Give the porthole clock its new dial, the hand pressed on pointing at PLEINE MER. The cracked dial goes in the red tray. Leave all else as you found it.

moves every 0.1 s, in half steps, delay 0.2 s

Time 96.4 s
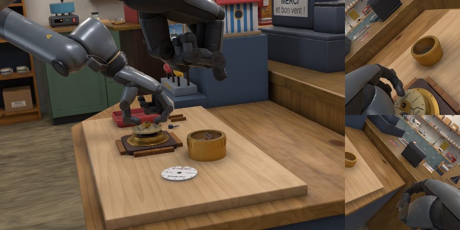C515 R503527381507600505581491558000t535577595i530610620m506540565r487538560e443514291 L482571500500600500401500486014t518475608i526432609m506456575r487460566e374499523

Li500505500
Lt500499500i500505500
Lt499500500i500505500
Lt500503500i500505500
Lt500499499i500502499
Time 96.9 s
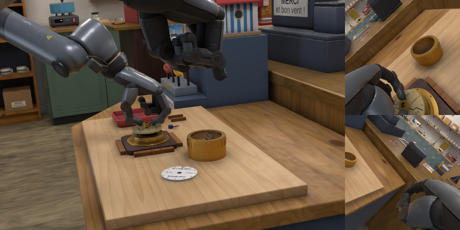C515 R503527381507600505581491558000t535577595i530610620m506540565r487538560e443514291 L482572500500600500401500486006t518471608i525440609m506456575r487460566e374499523

L498500499499484502500t501495498i500503498m500500497r500500498
L496502500499446502500t501492497i500506496r500500497
L496500500502414501500m500500497
L497500498503402499500t500493498i499508496m500500497r500500497
L497500498503400499500t501493498m500500497r500500497
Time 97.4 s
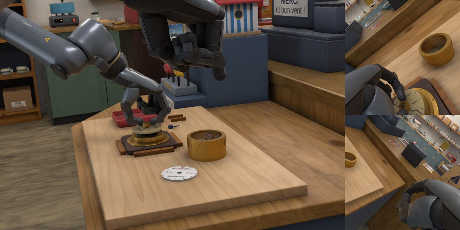C515 R503527381507600505581491558000t535577595i530610620m506540565r487538560e443514291 L482572500499600499408499460004t517470607i525441609m506456572r487460564e376498523

L497500498503400499500m500500497
L497500498502400501500m500500497r500500497
L498500496502400501500m500500497
L499500495502400501500e586486455
L500500496502400501500m500500497r500499498
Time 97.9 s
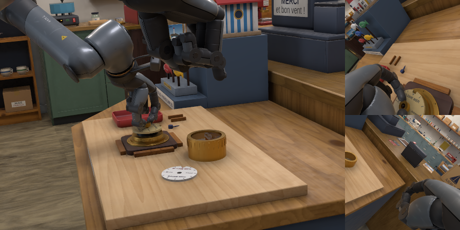C515 R503527381507600505581491558000t535577595i530610620m506540565r487538560e443514291 L481572500500600499479499402004t517470607i525442609m506456568r487460560e397495518

L499500497502400501500e569500457
L500502496501402503500e562490448
L500498496499416502500m500499498r500499498e551474444
L502494497499454502500e527474462
L501492498500486500500
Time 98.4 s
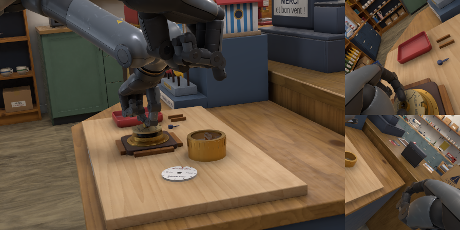C515 R503527381507600505581491558000t535577595i530610620m506540565r487538560e443514291 L481572499500600500565500424004t517469607i525442609m506456565r487459558e416493506

hold
Lt502494498r500499500
Lt502496498i500505497
Lt502497499i500504498m500500501r500500501
L500498500
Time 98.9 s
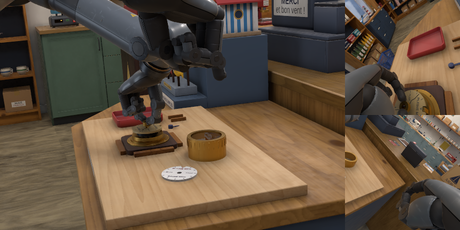C515 R503527381507600505581491558000t535577595i530610620m506540565r487538560e443514291 L481571499500600500575500433005t517470608i525442609m506455563r486457556e419490502

L500494500m500500502r500501502
L500488500
L500482500
L502480504500514500500
L512484511500546500500e484486504
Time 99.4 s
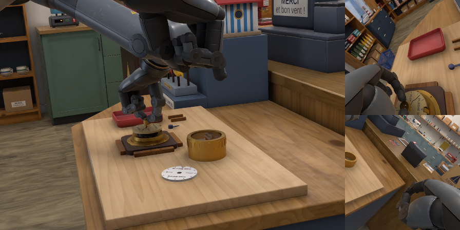C515 R503527381507600505581491558000t535577595i530610620m506540565r487538560e443514291 L481569498500600500574500433005t518470608i525442609m506455565r487458558e419489502

L522488517500572500500e475486511
L530490520500582500500t500496498e467492520
L529494521500582500500t500495498i500505498e462496526
L524496518498582499500i499505497m500500499r500499499e453500533
L520498514498582499500t501494497i500506497e446504538
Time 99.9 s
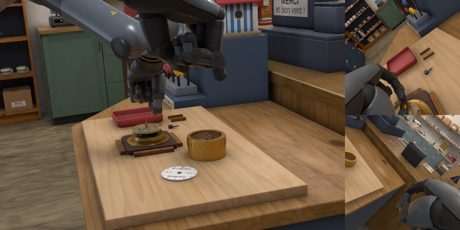C515 R503527381507600505581491558000t535577595i530610620m506540565r487538560e443514291 L486565502499600500529500404005t518470608i525442609m506455565r487458558e414486504

L520500514498584499500t501493497i499507496e444510537
L522502517498584499500t501492497m500500499r500500499e442514536
L524502518498584499500e443518534
L525502517498584499500e446528533
L524504518498582499500e451534532
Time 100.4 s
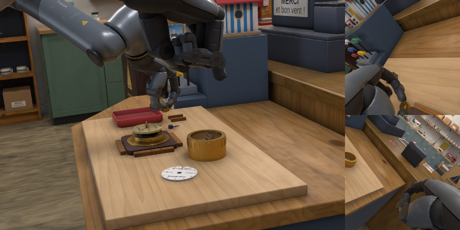C515 R503527381507600505581491558000t535577595i530610620m506540565r487538560e443514291 L493565507499600500452499412005t517470608i525442609m506455564r486457557e400488513

L525502521498582499500e461526524
L525502521497584498500e474514513
L524500518497580498500
L522500517498574499500e504516505
L521502515498568499500e516520505
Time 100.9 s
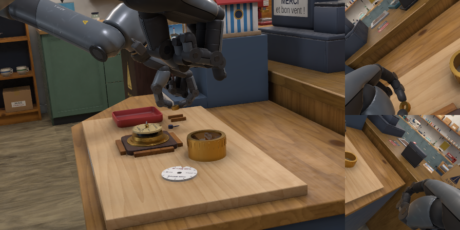C515 R503527381507600505581491558000t535577595i530610620m506540565r487538560e443514291 L499565511498600500404498472005t517470608i525442609m506455564r486457557e390494520

L520504514498568499500e525530505
L518502513498572499500e534544506
L516508512500574500500e544548500
L516512512500572500500e561544491
L516528509498556499500e559536486
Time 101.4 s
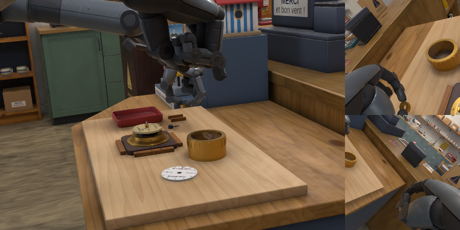C515 R503527381507600505581491558000t535577595i530610620m506540565r487538560e443514291 L505566515499600500407499537005t516470608i525442609m506455564r486457557e395501521

L512552507498528499500e540536491
L508562507e521530496
L502558504e508522498
L500542500t502495497i499505497e504518500
L500528500t502497498i500503498e503510499
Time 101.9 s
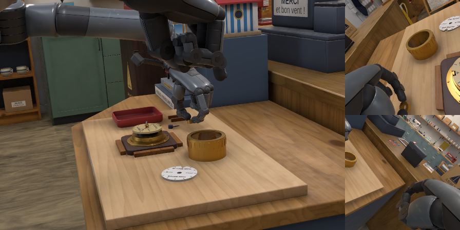C515 R503527381507600505581491558000t535577595i530610620m506540565r487538560e443514291 L508578518499600500424499565005t516470608i525442609m506455564r486457557e407512519

L500514500m500500501r500500501
Lt502496499i500505498
Li499506497
Lt501495499r500500499
Lt501494499i499507496m500500499
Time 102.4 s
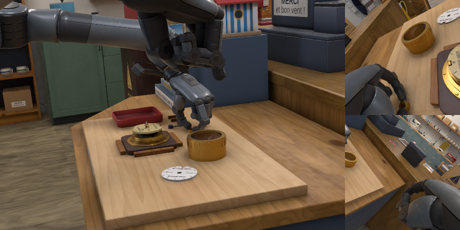C515 R503526381507600505581491558000t535577595i530610620m506540565r487538560e443514291 L508582518500600500424500565005t517469606i525441609m506455564r486457558e408514519

Lt501497499i500504498
Lt501500500i500501500m500500501r500500501
L499504502t500501500i500499500m500500501
Lt500502500i500498500
L500498500t500503500i500497500
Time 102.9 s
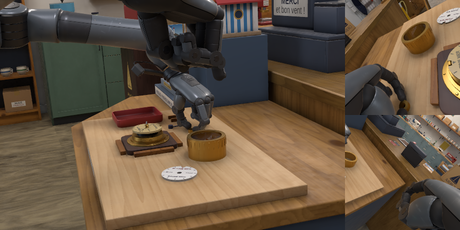C515 R503527381507600505581491558000t535577595i530610620m506540565r487538560e443514291 L508582518500600500424500565005t517469606i525441609m506455564r486457557e408514519

L500492500t500504500i500497500
L500484500t500509501i501490500m500501503r500501503
L500480500t500513502i501486500m500500506r500501505
L500462500t500516509i502482504m500500506r500501505
L500434500t500514510i501485507m500500506r500501505
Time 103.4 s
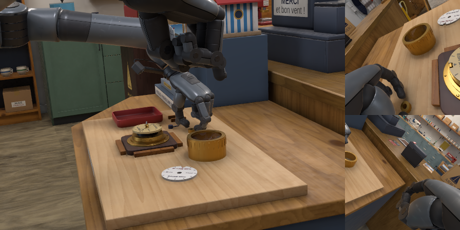C515 R503527381507600505581491558000t535577595i530610620m506540565r487538560e443514291 L508581518499600500424499565016t517477607i526434609m506456566r487458559e408513519

L489422491500498500500t500507506m500501504r500501504
L467430476500492500500t500503502m500500503r500501503e449458512
L443454462501484498500m500500502e420454518
L421480449500478500500i500500501
L411496439498476499500
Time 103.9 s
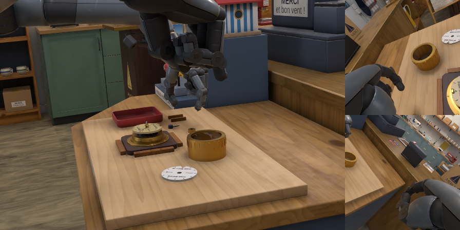C515 R503527381507600505581491558000t535577595i530610620m506540565r487538560e443514291 L504564514500600500421500561039t517492616i527416616m506456574r487460566e401506520

L410500436498476499500
L429504447498482499500
L467512474497492501500
L493516492
L503512499
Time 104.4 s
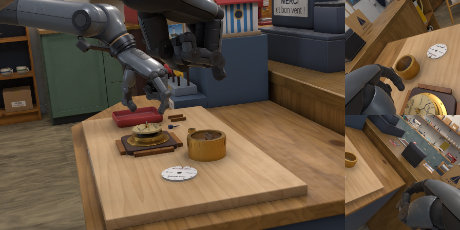C515 R503526381507600505581491558000t535577595i530610620m506540565r487538560e443514291 L483563500502600500410502545039t517492616i527416617m506456575r487460566e375501524

hold
hold
hold
hold
hold
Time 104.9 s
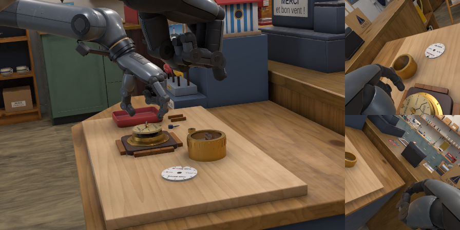C515 R503526381507600505581491558000t535577595i530610620m506540565r487538560e443514291 L483565500501600499410501544039t517492616i527416617m506456575r487460566e374501524

Lt500502502i500497503
Lt500508506i501490507
Lt500515507i501487507
Lt500517504i501486504
Lt500513501i501489500
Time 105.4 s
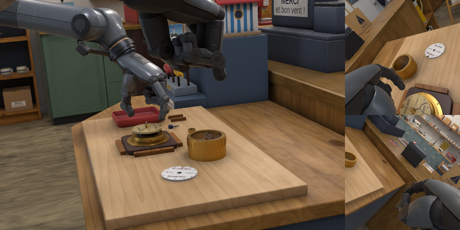C515 R503527381507600505581491558000t535577595i530610620m506540565r487538560e443514291 L483565500501600499410501545048t517497620i528408623m506456575r487460566e374501524

Lt500507499
hold
hold
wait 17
L500510500501500498500t500491502i499503501
L500520500i499504501
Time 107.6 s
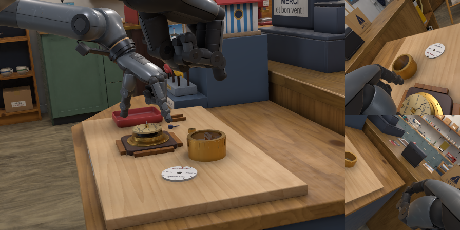C515 R503527381507600505581491558000t535577595i530610620m506540565r487538560e443514291 L483565500501600499410501545071t516513622i529395624m506456575r487460566e374501524

L500524500
L500522500i499505500
L500516500t500498501i500503501
L500512500t500494501i499507502m500500498r500500499
Lt500501500i500501500m500500501r500500501
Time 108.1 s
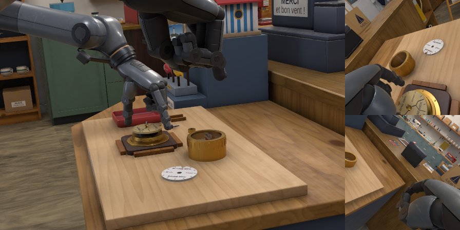C515 R503527381507600505581491558000t535577595i530610620m506540565r487538560e443514291 L483570500501600499410502545060t517504624i528400625m506456575r487460566e375502524

Lt500496500i499506500m500500499r500500499
Lt500493501i499508501m500500497r500500497
Lt500488501i499511501r500500497
Lt500503499i500497499m500500501r500500502
Lt500502499i500499499m500500502r500500502
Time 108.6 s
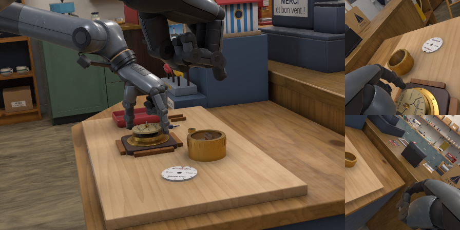C515 R503527381507600505581491558000t535577595i530610620m506540565r487538560e443514291 L483571500501600499410502545048t517497625i528410627m506456573r487460564e375503525

Lt500505498i500494498m500500503r500500503
Lt500496499i500504499
Lt500491499i499509499
Lt500489500i499511500
Lt500497500i500503500
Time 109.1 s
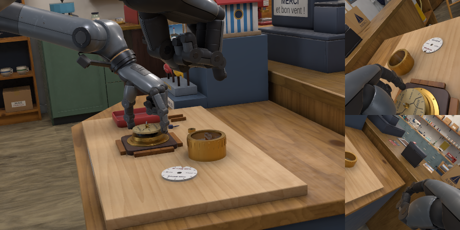C515 R503527381507600505581491558000t535577595i530610620m506540565r487538560e443514291 L483571500502600499410502545046t517496624i527411625m506456575r487460567e375502525

Lt501494500i500506500m500500498r500500498
Lt501490500i499510500m500500497r500500497
hold
Lt501489500i499510500m500500497r500500497
L500498500m500500497r500500497
L500496500i499510499m500500497
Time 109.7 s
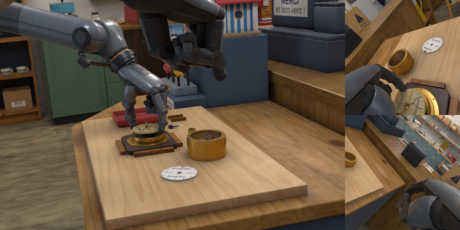C515 R503527381507600505581491558000t535577595i530610620m506540565r487538560e443514291 L483571500502600499410502545039t516492624i527416625m506456572r487460564e375502525

Lm500500497r500500497
hold
Lm500500497r500500497
hold
L500498500m500500497r500499498
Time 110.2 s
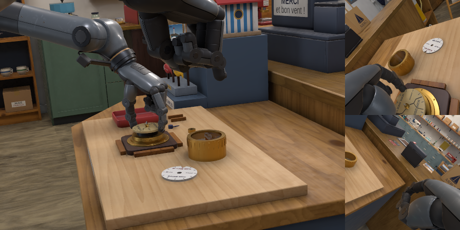C515 R503527381507600505581491558000t535577595i530610620m506540565r487538560e443514291 L483571500502600499410502545039t516492624i527416625m506456567r487460560e375502525

L500494500
L500488500
L498484499m500499499r500499499
L498480499
L500474500
L497474512
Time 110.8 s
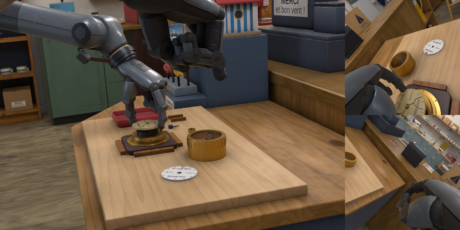C515 R503527381507600505581491558000t535577595i530610620m506540565r487538560e443514291 L483568500502600499410502545039t516492624i527416625m506456564r487458557e374502524

L494480534
L490488550
L487494555
L487498562
L485504574
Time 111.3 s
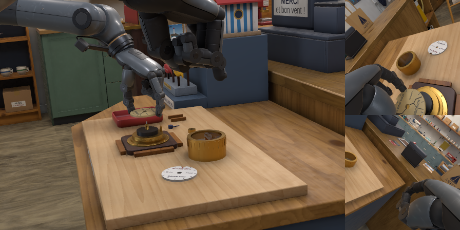C515 R503527381507600505581491558000t535577595i530610620m506540565r487538560e443514291 L482563506502600500410502545040t516492624i527416625m506455564r487458557e372502524

L483508581
L484510583
L483510585501498503500
L483510585
L484510583502500501500e516498500
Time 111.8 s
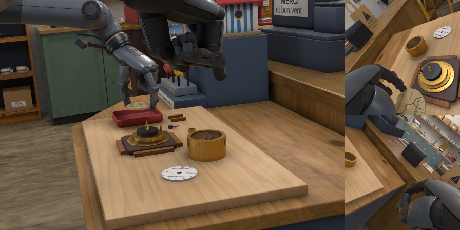C515 R503527381507600505581491558000t535577595i530610620m506540565r487538560e443514291 L478564527502600499410502544040t516492624i527416625m506455564r487458557e370503524

L482510582
L487506562
L493504528
hold
L500498500
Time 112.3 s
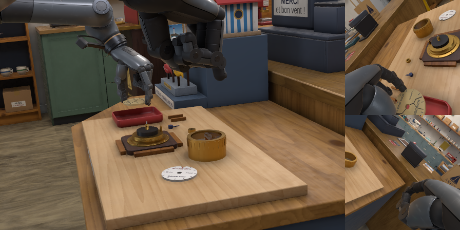C515 R503527381507600505581491558000t535577595i530610620m506540565r487538560e443514291 L473567548501600500410500544040t516492624i527416625m506455564r487458557e374503525

hold
hold
L501520505480500511500
L504536509461500519500
L507542508470500515500
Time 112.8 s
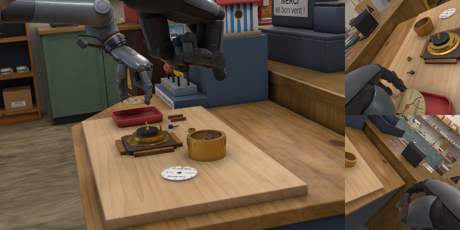C515 R503527381507600505581491558000t535577595i530610620m506540565r487538560e443514291 L473567549500600500410500544040t516492624i527416625m506455564r487458557e374503525

L503538502
L498526499
L497516498501500498500
L500512500
L500512500
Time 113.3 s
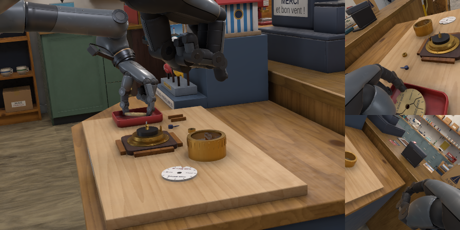C515 R503527381507600505581491558000t535577595i530610620m506540565r487538560e443514291 L473577550490598481410500544040t516492624i527416625m506455564r487458557e387509525

L500506500t503489500r500499499
hold
hold
hold
Lt501494500i500505500
Lt499500500i500501500
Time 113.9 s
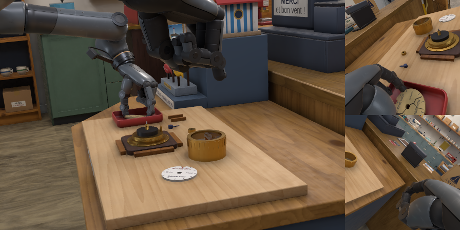C515 R503527381507600505581491558000t535577595i530610620m506540565r487538560e443514291 L474578550491598482410500544040t517492624i527416625m506455564r486457556e387509525

Lt500501500i500499500
Lt500502500i500499500
Lt500503500i500498500
Lt500504500i500498500
Lt500507500i500495500m500501504r500502504
Lt500508500m500500506r500501505
Lt500507500m500500506r500500506
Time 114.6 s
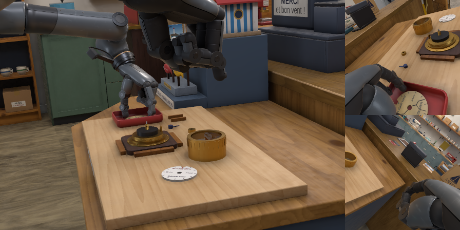C515 R503527381507600505581491558000t535577595i530610620m506540565r487538560e443514291 L474578550491598482410500544044t516494624i527413625m506455564r486457556e387509525

Lt500505499m500500506r500501506
Lm500501505r500501505
Lt500501500i500499500m500501504r500502504
L500500500t500495501i500504500
L500498500t500490501i499508500m500500498r500500498
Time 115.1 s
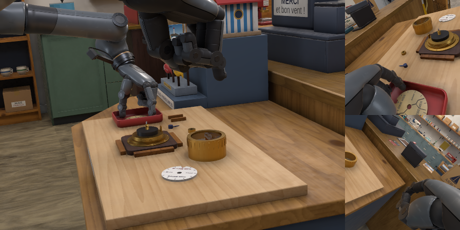C515 R503527381507600505581491558000t535577595i530610620m506540565r487538560e443514291 L474578550491598482410500544053t517502623i528410625m506456573r487459565e387509525

L500490500t500488501i499511500m500500497r500500497
L500482500t500499500i500496500m500500501r500500501
L500470500
L500460500
L500456500
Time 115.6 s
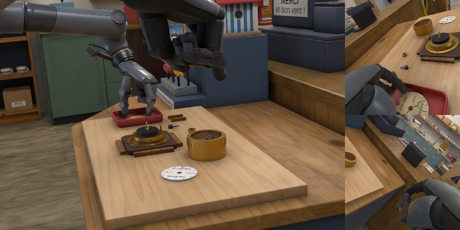C515 R503527381507600505581491558000t535577595i530610620m506540565r487538560e443514291 L474575550491598482410500544045t517496624i527412625m506457574r487460566e386508525

L500458500
L500468500
hold
hold
hold
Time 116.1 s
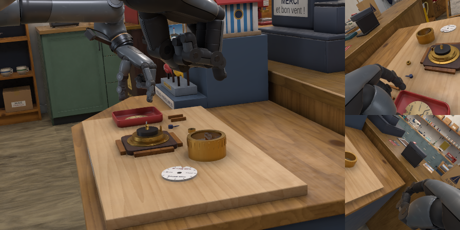C515 R503527381507600505581491558000t535577595i530610620m506540565r487538560e443514291 L474565550491598482410500544048t517498624i528409625m506457575r487460567e385506525

L500500500t500501500i500499500
Lt500504500i500495501
Lt500509499i501490500
Lt501512499i501491500
Lt501511498i501491498
hold
Lt500503499
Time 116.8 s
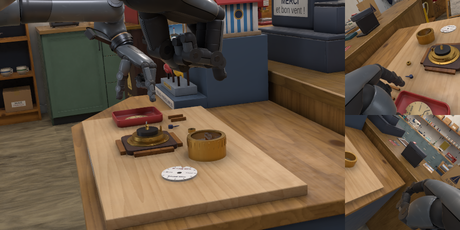C515 R503527381507600505581491558000t535577595i530610620m506540565r487538560e443514291 L474566550491598482410500544064t517508623i529399625m506457575r487460567e385506525

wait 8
Lt500498501i500501500
Lt499487502i499506501
Lt500483500i499511501
Lt500485497i499510500
Lt500489492i499507499
